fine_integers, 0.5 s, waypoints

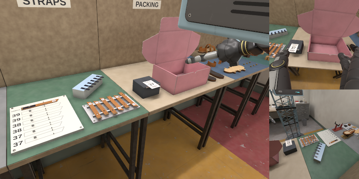R 384 -323 260, 87 -13 -47, -12 -99 5, 152, tips 0 -93 176, 30 123 158, 0 90 178, -30 123 158. Base. Camera 29 442 496, 64 -60 -49, -66 -75 5
38373,-32346,25958,26094,-1173,15582,15230,0,-9258,17595,3034,12345,15819,0,9015,17822,-3034,12345,15819,0,0,0

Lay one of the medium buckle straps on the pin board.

38266,-32344,25980,26089,-1170,15589,15230,0,-9233,17606,3034,12497,15712,0,9011,17824,-3034,12497,15712,1615,0,-2
